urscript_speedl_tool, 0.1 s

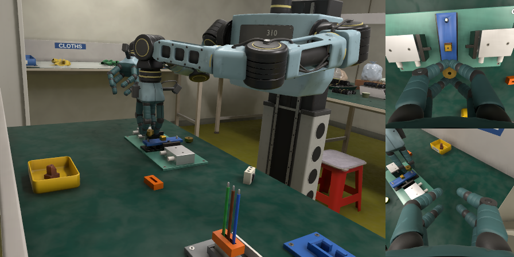R -234 178 1106, -19 59 -78, -97 0 24, 24, tips 19 -20 131, 19 20 131, -19 21 131, -19 -20 131. L -105 254 881, 1 100 -1, 45 -1 -89, 0, tips 19 5 131, 19 -7 131, -19 -6 131, -19 6 131. Base. Camera 319, 2 27 96, 100 -6 0

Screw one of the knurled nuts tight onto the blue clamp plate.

speedl(in_tool([0.000, 0.000, 0.000, 0.00, 0.00, 0.00]), a=5) # right
rq_move(199) # right
set_thumb([0.000, 0.000, 0.000]) # right
set_index([0.000, 0.000, 0.000]) # right
set_middle([0.000, 0.000, 0.000]) # right
set_ring([0.000, 0.000, 0.000]) # right
speedl(in_tool([-0.004, 0.000, 0.004, 0.02, 0.00, -0.02]), a=5) # left
rq_move(255) # left
set_thumb([0.000, 0.000, 0.000]) # left
set_index([0.000, 0.000, 0.000]) # left
set_middle([0.000, 0.000, 0.000]) # left
set_ring([0.000, 0.000, 0.000]) # left
set_base([0.000, 0.000, 0.00])
